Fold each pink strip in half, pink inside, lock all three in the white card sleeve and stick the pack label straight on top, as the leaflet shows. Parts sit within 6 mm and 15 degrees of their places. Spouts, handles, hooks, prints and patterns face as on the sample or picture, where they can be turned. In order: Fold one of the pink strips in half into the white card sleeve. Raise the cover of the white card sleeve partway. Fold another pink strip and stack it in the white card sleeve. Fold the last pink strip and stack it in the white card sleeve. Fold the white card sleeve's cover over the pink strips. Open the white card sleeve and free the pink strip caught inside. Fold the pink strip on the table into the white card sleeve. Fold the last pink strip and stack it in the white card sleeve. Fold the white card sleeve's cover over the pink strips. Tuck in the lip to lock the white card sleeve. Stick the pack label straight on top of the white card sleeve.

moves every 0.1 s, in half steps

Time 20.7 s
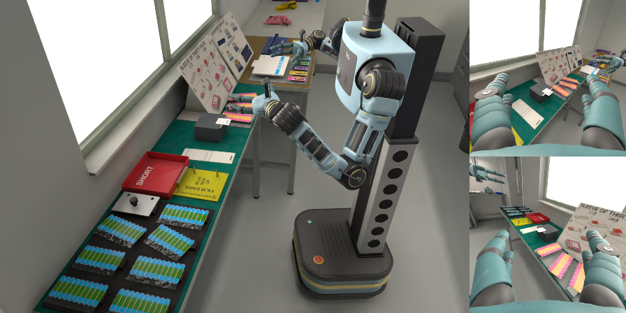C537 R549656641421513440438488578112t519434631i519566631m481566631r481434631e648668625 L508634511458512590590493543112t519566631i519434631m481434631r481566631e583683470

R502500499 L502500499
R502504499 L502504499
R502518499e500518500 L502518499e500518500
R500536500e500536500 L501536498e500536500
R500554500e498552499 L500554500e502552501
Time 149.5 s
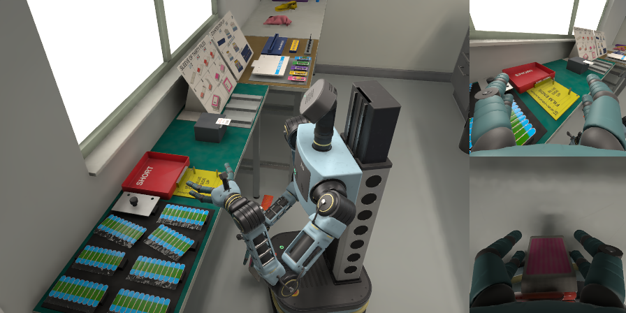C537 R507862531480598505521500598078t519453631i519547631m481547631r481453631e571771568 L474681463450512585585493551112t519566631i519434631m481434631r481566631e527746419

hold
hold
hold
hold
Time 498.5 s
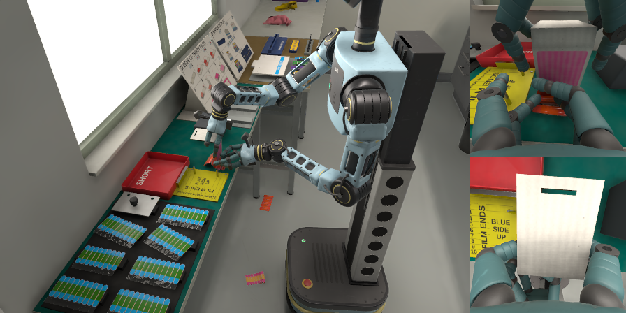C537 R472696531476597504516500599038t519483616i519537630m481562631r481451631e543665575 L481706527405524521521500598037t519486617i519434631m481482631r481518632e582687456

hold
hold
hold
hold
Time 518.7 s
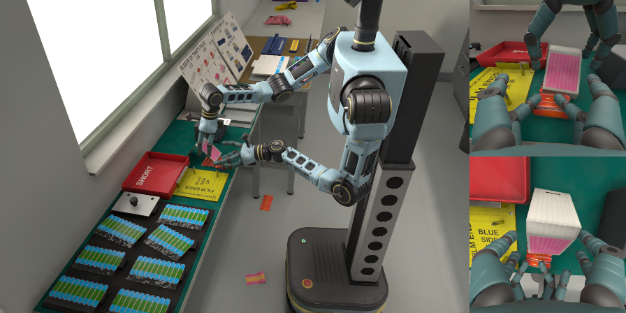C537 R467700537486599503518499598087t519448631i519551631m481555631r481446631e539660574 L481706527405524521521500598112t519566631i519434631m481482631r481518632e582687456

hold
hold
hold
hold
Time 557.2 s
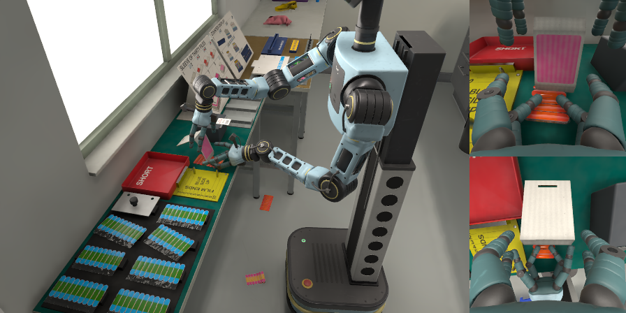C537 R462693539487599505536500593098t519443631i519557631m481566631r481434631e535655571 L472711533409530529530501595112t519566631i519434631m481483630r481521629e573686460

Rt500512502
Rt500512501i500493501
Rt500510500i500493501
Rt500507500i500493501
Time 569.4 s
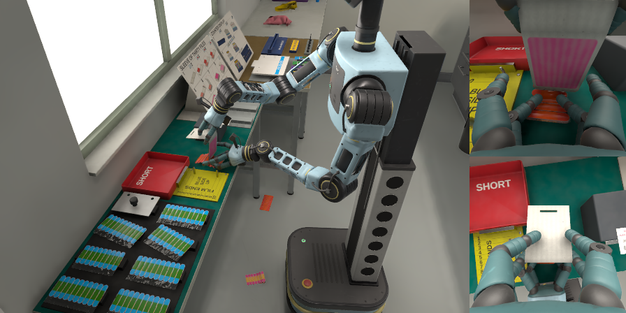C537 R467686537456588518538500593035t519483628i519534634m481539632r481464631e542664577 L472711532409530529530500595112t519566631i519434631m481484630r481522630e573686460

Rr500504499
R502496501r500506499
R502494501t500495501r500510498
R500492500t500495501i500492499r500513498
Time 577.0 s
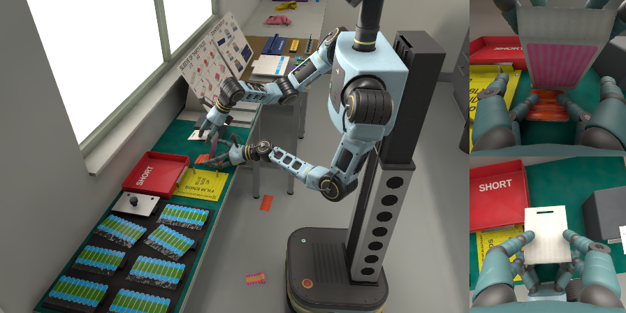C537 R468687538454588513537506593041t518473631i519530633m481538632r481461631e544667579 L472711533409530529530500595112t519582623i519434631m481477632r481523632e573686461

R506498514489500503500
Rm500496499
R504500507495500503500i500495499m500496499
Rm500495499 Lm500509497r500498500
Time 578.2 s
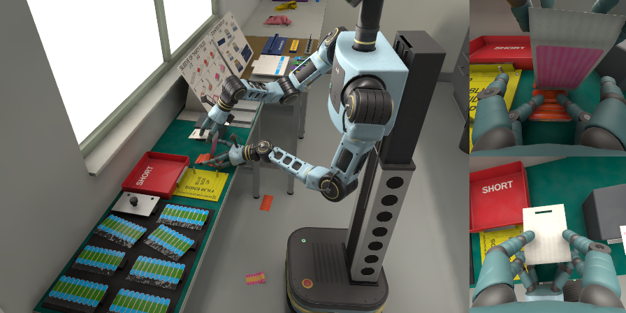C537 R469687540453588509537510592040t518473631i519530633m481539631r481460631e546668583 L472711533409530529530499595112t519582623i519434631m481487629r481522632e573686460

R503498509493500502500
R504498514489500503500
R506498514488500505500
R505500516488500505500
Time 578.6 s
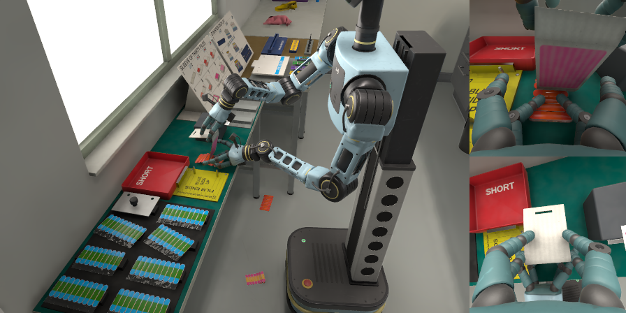C537 R469687541451587505537515592040t518473631i519530633m481539631r481460631e548669585 L472711533409530529530500595112t519582623i519434631m481488629r481522632e573686460

R505500516488500505500
R505500512
Rm500495500
hold
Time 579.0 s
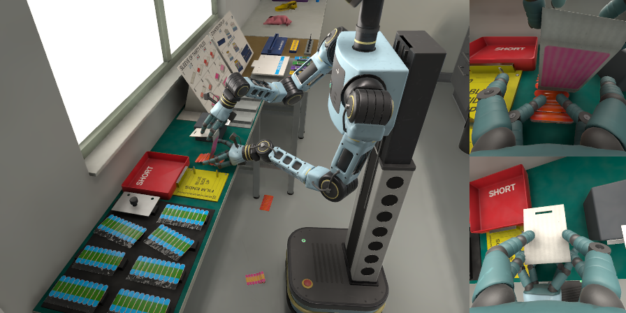C537 R470687542449586501536520591040t518473631i519529632m481539631r481459631e551670587 L472711533409530529530500595112t519582623i519434631m481491628r481522632e573686460

Lr500498500
Lr500497500
hold
hold
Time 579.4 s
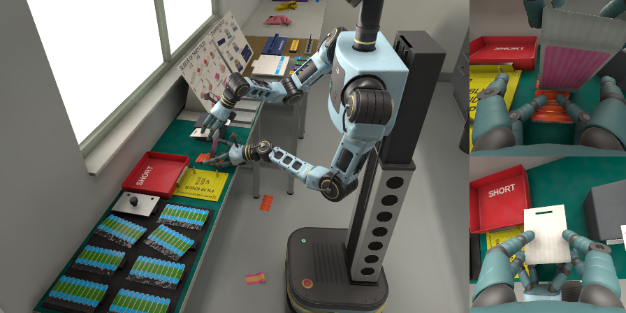C537 R470687543449586501536520591040t518473631i519530632m481538631r481459631e551671587 L472711533409530529531499595112t519582623i519434631m481492627r481521632e573686460

R501498502
hold
hold
R502498507496500501500
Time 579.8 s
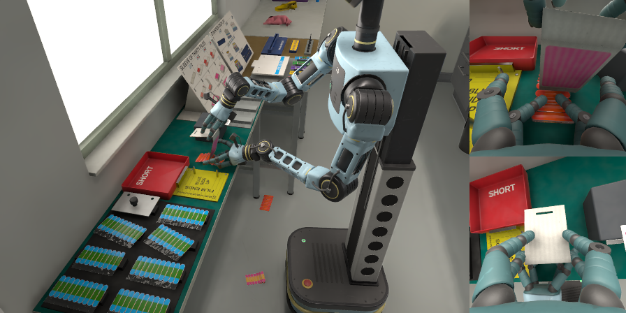C537 R470687542449586501536520591040t518473631i519530633m481538631r481459631e551671587 L472711533409530529531499595112t519582623i519434631m481492627r481520632e573686460

R505500510491500503500
R506500514488500505500
R506500514486500504500
R505500516486500504500 Lr500498500
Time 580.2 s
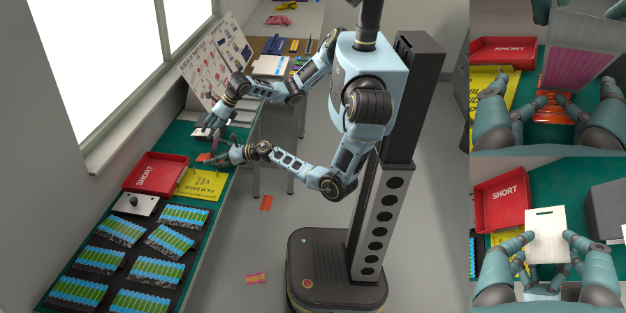C537 R470687544447585496536526590040t518473631i519530632m481538631r481458631e553672589 L472710533409530529531499595112t519582623i519434631m481493627r481520632e573686460

R505502516489500503500
Rm500495499
R504500507496500501500
R503500505
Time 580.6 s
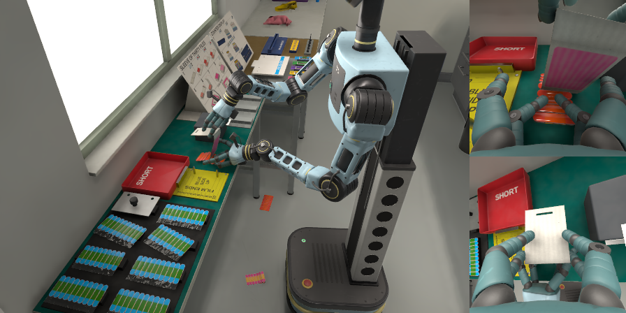C537 R471687545446584493535530589040t518473631i519529632m481537631r481457631e555673591 L472710533409530529531499595112t519582623i519434631m481494627r481519632e573686460

hold
hold
Rm500496499
Rm500495499
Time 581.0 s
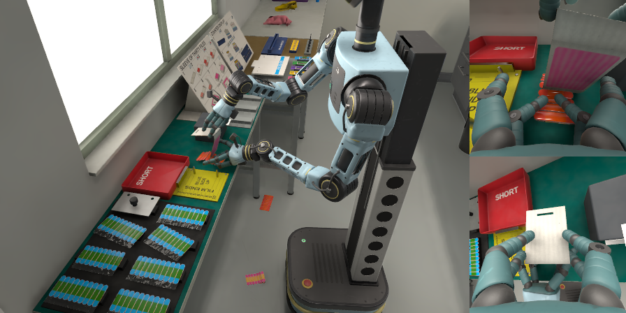C537 R471687545446584493536530588040t518473631i519530632m481536630r481457631e556673591 L472711533409530529531499595112t519582623i519434631m481493627r481519632e573686460

Rm500494499
hold
Ri500495499m500495499
hold
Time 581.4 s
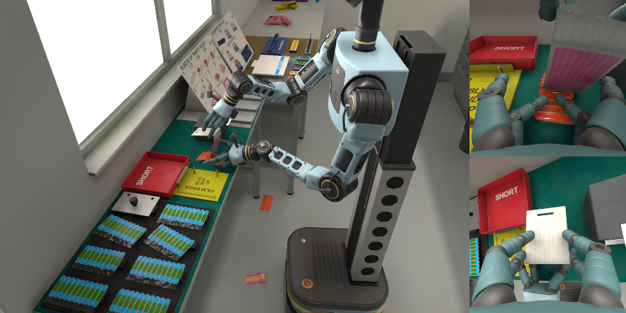C537 R471687545446584493536530588040t518473631i519530632m481535630r481457631e556673591 L472711533409530529530499595112t519582623i519434631m481493627r481519632e573686460

hold
hold
hold
hold
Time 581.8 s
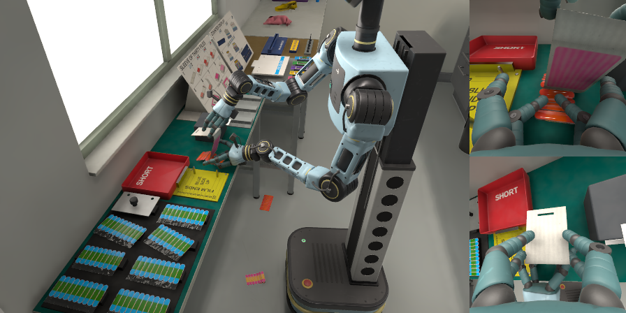C537 R471687545446584493536530588040t518473631i519530632m481534630r481457631e556673591 L472711533409530529530499595112t519582623i519434631m481493627r481519632e573686460

hold
hold
hold
hold
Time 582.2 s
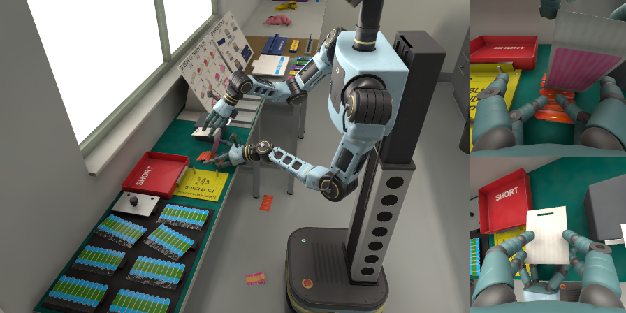C537 R471687545446584492536531588040t518473631i519530632m481535630r481457631e556673591 L472711533409530529530499595112t519582623i519434631m481493627r481520632e573686460

hold
hold
hold
Ri500494498
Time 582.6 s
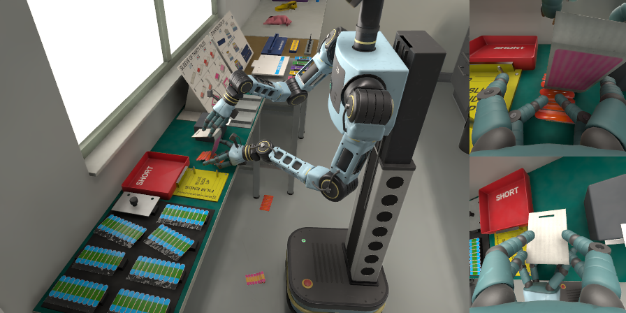C537 R471687545446584492536531588038t518473631i519527632m481535630r481458631e556673591 L472711533409530529530499595112t519582623i519434631m481493627r481520632e573686460

Ri500494498
R499502498509500497500r500514499
R495502488519500491500i500498500m501493499r499508499
R490502478531500487500m501493499r499508499
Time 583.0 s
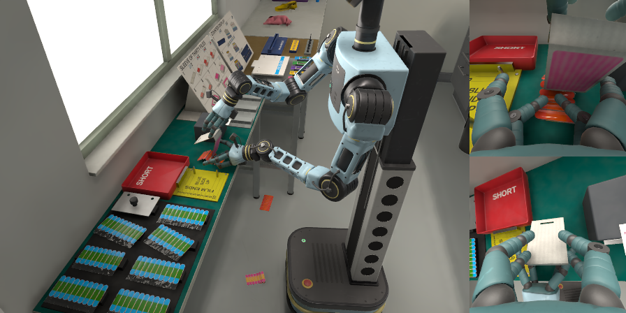C537 R471687545448585497536526590034t518473631i519523630m481535630r481464631e554673590 L472711533409530529530499595112t519582623i519434631m481493627r481519632e573686460

R488502471540500485500m501494499r499507499
R483500474539498483500
R478500483531498480500
R471500493518498481500
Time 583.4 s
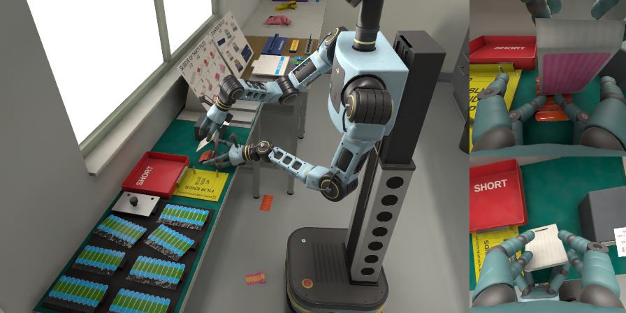C537 R467688542457589514538504593033t518473631i519523631m481537630r481468630e545667582 L472711533409530529530499595112t519582623i519434631m481491628r481517631e573686460

R466502502506500481500
R464504508499500481500r500501500
R463506512495500482500
R465508512493500483500e472466489
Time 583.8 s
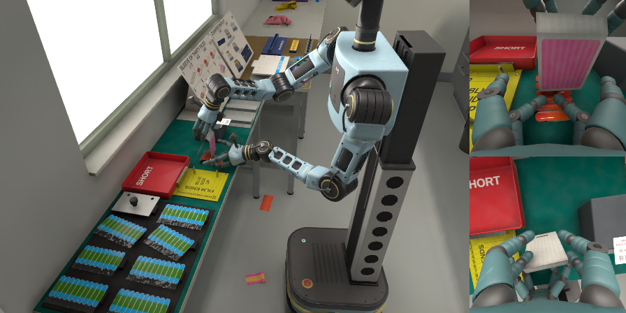C537 R462689543467593514538499593033t518473631i519523631m481536630r481468630e540661578 L472711533409530529530499595112t519582623i519434631m481491628r481517631e573686461

R467510513493500483500r500501500
R469510513492500485500m501494499r499501500
R472510510494498486500
R479508506495498490500
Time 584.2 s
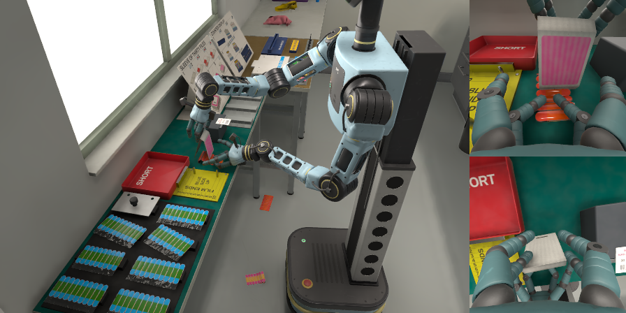C537 R457691545476597510538500593033t518473631i519523631m481534629r481467630e535656576 L472711533409530529530499595112t519582623i519434631m481491628r481517631e573686460

hold
hold
hold
hold
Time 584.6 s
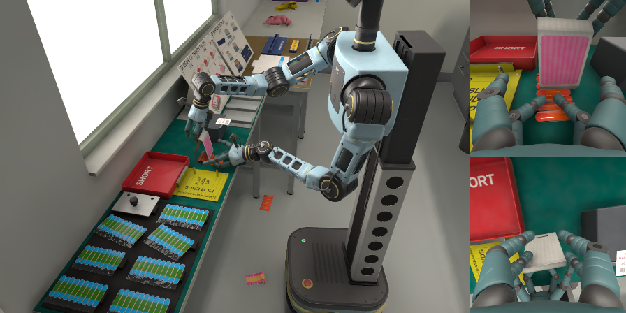C537 R456691546477597509537500593033t518473631i519523631m481533629r481467630e534654575 L472711533409530529530499595112t519582623i519434631m481491628r481517631e573686460

hold
Rt500495500i500504500m500503500r500497500
Rt500478500i500517501m500516500r500484500
Rt500476502i500519502m500513501r500488501
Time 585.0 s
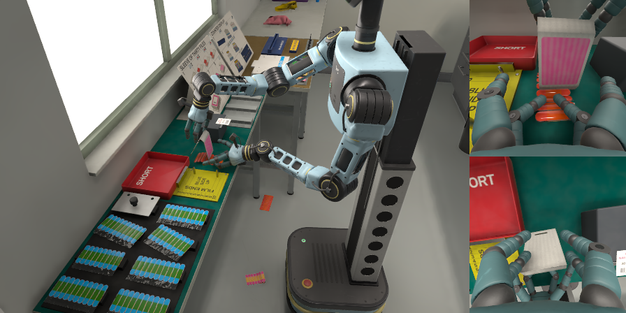C537 R456691546477597509537500593052t518462632i519530632m481540630r481461631e534654575 L472711533409530529530499595112t519582623i519434631m481491628r481517631e573686460

Rt500480501i500518501r500489501
Rt500486500i500514500m500504501r500494501
Rt500486499i500511500m500503502r500495501
Rt500487499i500509500m500503502r500495501
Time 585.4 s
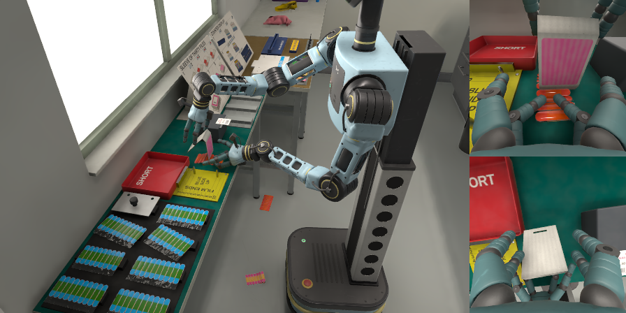C537 R456691546477597509537500593090t518441632i519547632m481548631r481452632e534654575 L472711533409530529530499595112t519582623i519434631m481491628r481517631e573686460

Rt500490499i500507501m500503502r500495501
Ri500507500m500504501r500495500
Ri500506500m500505500r500494500
Ri500507500m500506500r500494500
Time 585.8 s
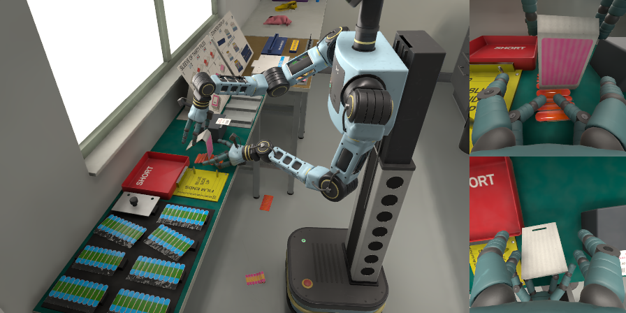C537 R456691546477597509537500593105t518434631i519554633m481552632r481446632e534654575 L472711533409530529530499595112t519582623i519434631m481491628r481517631e573686460

Ri500507499m500506500r500494500
Ri500507499m500505500r500494500
Ri500507499m500505500r500494499
Ri500506499m500505500r500494499 L503510497
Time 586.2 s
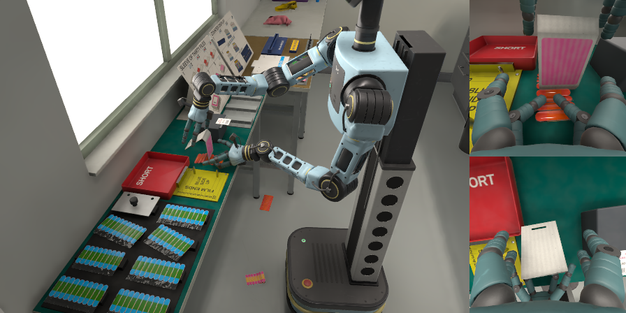C537 R456691546477597509537500593112t518434631i519563632m481558632r481439632e534654575 L472711533409530529530499595112t519582623i519434631m481491628r481517631e573686460

Ri500505499m500505500r500495499 L502506499
Rm500506499r500496499 L502502499
Rm500505499 L502498499
R502500501 L504496501
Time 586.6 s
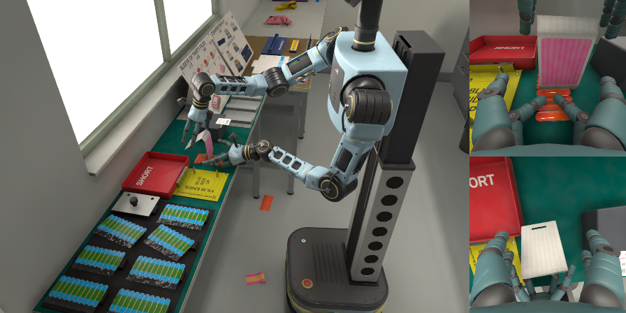C537 R455691546477597509537500593112t518434631i519566631m481565632r481435631e534654575 L472711533409531529530499595112t519582623i519434631m481490628r481517632e573686460

L504492501
L505490506498504499500
L505492510500510500500
L504494514500514500500
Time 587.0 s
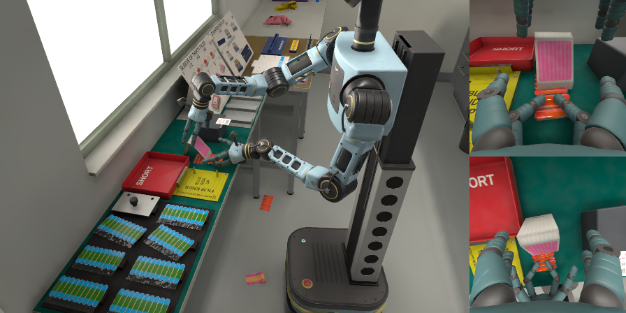C537 R455691546477597509537500593112t518434631i519566631m481566631r481434631e535654575 L473710534410531531533500594112t519582623i519434631m481489629r481518632e573686460

L504496514500516500500
L505498512500514500500
L504498507
hold
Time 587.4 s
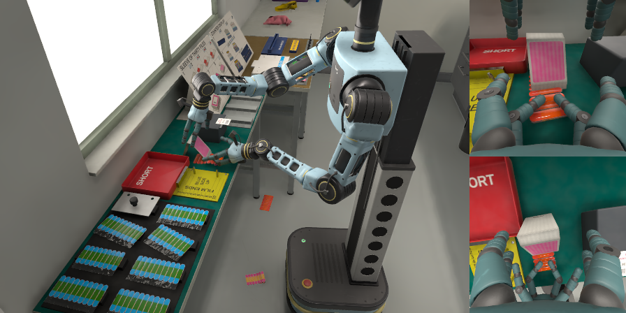C537 R455691546477597509537500593112t518434631i519566631m481566631r481434631e535654575 L473709536413531537539500592112t519582623i519434631m481489629r481518632e571686457

hold
hold
hold
hold
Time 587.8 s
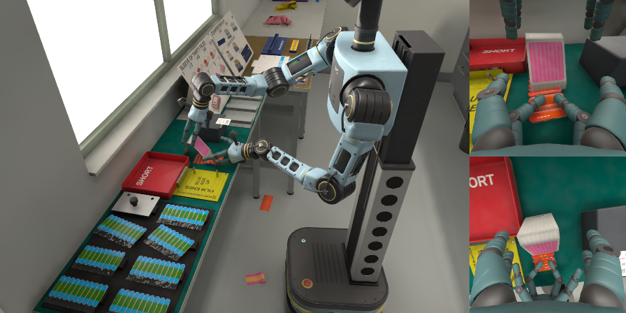C537 R455691546477597509537500593112t518434631i519566631m481566631r481434631e535654575 L473709536413531538540500592112t519582623i519434631m481489629r481518632e571686457

Lt500495503m500491502r500502499
Lt500484508
Lt500482507
Lt500484505m500496501r500501500
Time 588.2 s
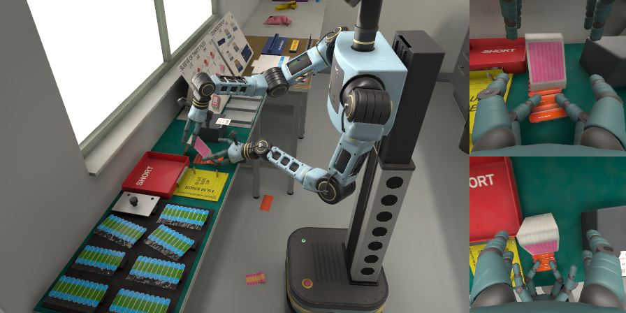C537 R455691546477597509537500593112t518434631i519566631m481566631r481434631e535654575 L473709536413531538540500592112t519567630i519434631m481481630r481519631e571686457

Lt500487502
hold
hold
hold
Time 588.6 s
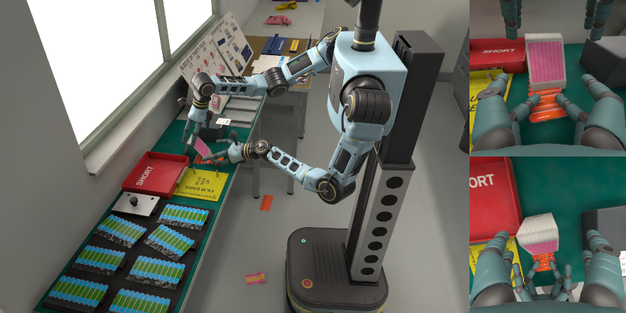C537 R455691546477597509537500593112t518434631i519566631m481566631r481434631e535654575 L473709536413531538540500592108t519557631i519434631m481480631r481520631e571686457

hold
hold
hold
hold
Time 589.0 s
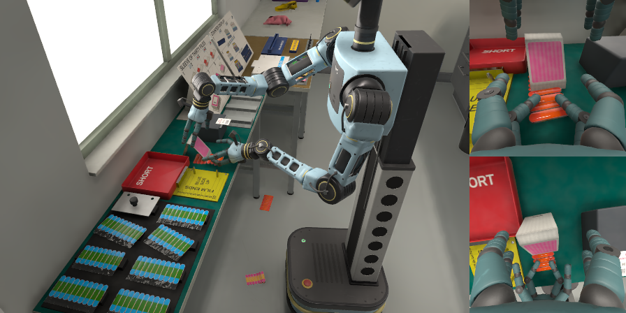C537 R455691546477597509537500593112t518434631i519566631m481566631r481434631e535654575 L473709536413531538540500592108t519557631i519434631m481480631r481520631e571686457

hold
hold
hold
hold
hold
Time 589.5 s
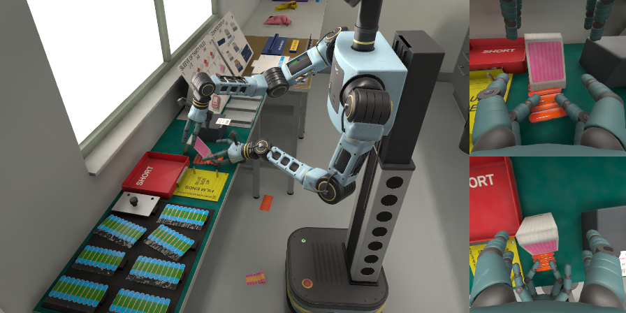C537 R455691546477597509537500593112t518434631i519566631m481566631r481434631e535654575 L473709536413531538540500592108t519557631i519434631m481480631r481520631e571686457

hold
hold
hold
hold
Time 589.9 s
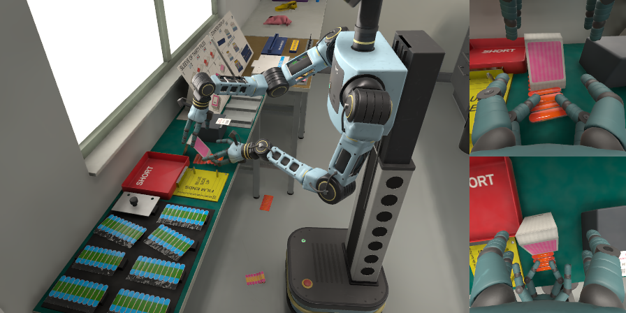C537 R455691546477597509537500593112t518434631i519566631m481566631r481434631e535654575 L473709536413531538540500592108t519557631i519434631m481480631r481520631e571686457

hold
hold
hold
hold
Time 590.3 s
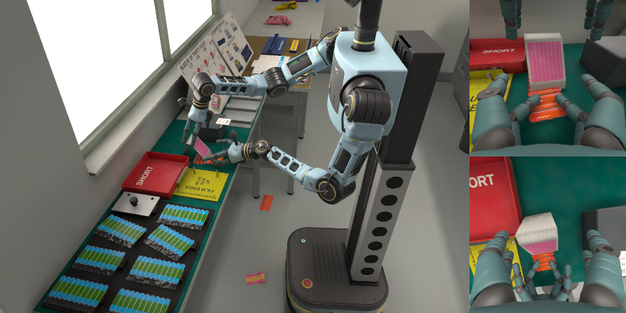C537 R455691546477597509537500593112t518434631i519566631m481566631r481434631e535654575 L473709536413531538540500592108t519557631i519434631m481480631r481520631e571686457

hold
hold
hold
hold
